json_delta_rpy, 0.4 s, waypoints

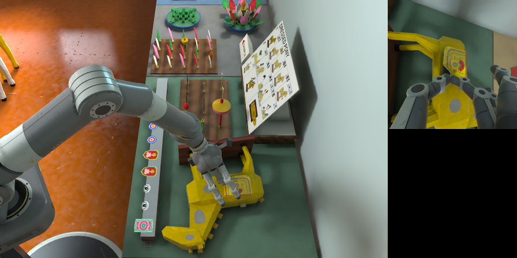R 714 -138 121, 35 -39 -85, -42 -88 23, 0, tips 0 -15 177, 30 94 176, 0 4 175, -30 94 177. Base. Camera 279 -698 1266, 31 55 -78, 87 -50 -1

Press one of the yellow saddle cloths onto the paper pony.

{"arm": {"position": {"x": -2.8, "y": -2.6, "z": -5.2}, "rotation": {"roll": 10.5, "pitch": -3.6, "yaw": 0.0}, "thumb": {"thumb_x": 0.0, "thumb_y": 9.0, "thumb_z": -3.0}, "index": {"index_x": 0.0, "index_y": 0.7, "index_z": 0.1}, "middle": {"middle_x": 0.0, "middle_y": -9.1, "middle_z": -4.1}, "ring": {"ring_x": 0.0, "ring_y": -0.3, "ring_z": 0.1}}}
